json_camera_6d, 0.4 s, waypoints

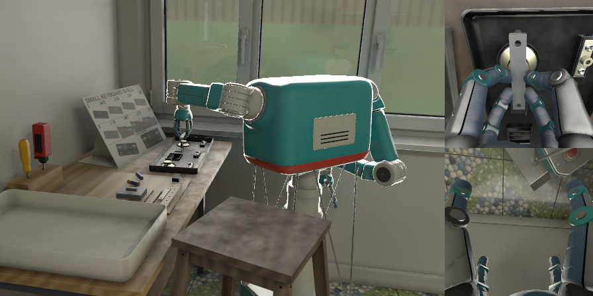R 432 228 1855, -3 97 26, -63 -22 74, 126, tips 0 -73 123, 72 0 123, 0 72 123, -72 0 123. L -179 -57 1948, -2 96 29, 79 -16 59, 18, tips 0 15 122, 17 0 122, 0 -16 121, -16 0 121. Base. Camera 1291, 3 -96 -29
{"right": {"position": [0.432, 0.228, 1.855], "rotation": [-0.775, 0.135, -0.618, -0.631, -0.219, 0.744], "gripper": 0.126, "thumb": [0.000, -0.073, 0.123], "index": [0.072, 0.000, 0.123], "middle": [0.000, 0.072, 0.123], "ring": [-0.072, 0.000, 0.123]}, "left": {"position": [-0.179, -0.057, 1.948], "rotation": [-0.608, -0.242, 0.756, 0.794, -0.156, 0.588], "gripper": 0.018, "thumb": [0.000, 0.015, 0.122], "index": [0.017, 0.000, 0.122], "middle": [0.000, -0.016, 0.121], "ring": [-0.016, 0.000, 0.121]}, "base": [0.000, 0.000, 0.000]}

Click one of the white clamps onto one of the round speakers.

{"right": {"position": [0.432, 0.228, 1.855], "rotation": [-0.775, 0.135, -0.618, -0.631, -0.218, 0.744], "gripper": 0.126, "thumb": [0.000, -0.073, 0.123], "index": [0.072, 0.000, 0.123], "middle": [0.000, 0.072, 0.123], "ring": [-0.072, 0.000, 0.123]}, "left": {"position": [-0.179, -0.042, 1.952], "rotation": [-0.608, -0.242, 0.756, 0.794, -0.156, 0.588], "gripper": 0.003, "thumb": [0.000, -0.009, 0.106], "index": [-0.018, -0.001, 0.095], "middle": [0.000, 0.017, 0.096], "ring": [0.017, 0.000, 0.096]}, "base": [0.000, 0.000, 0.000]}
